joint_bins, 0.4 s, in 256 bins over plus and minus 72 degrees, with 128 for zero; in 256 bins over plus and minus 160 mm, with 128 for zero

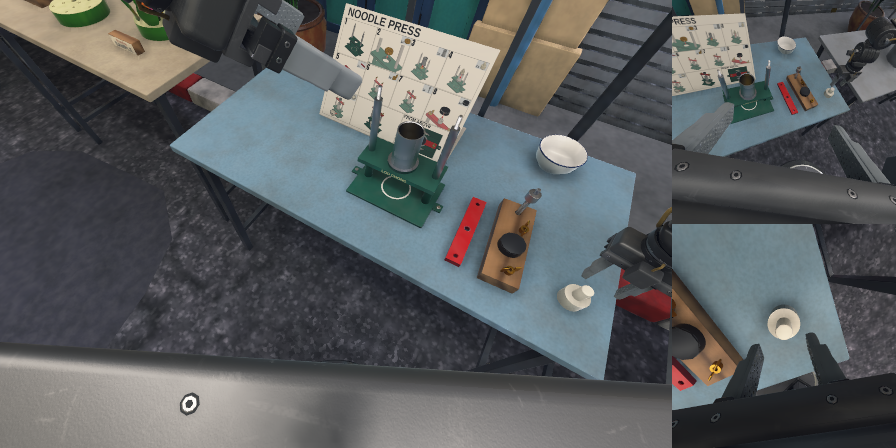R joints 103 76 -125 118 -69 -7 -12, 359 -494 110, 0 0 -100, -63 -78 0, 50. L joints 122 36 -70 138 -62 5 -30, 401 41 512, 38 -67 -64, -86 -50 1, 110. Torso joints 709. Base. Camera 118 4 670, 52 3 -85, 6 -100 0

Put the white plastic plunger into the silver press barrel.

113 126 133 123 137 123 124 115 128 128 128 128 128 128 128 255 128 128 128 128
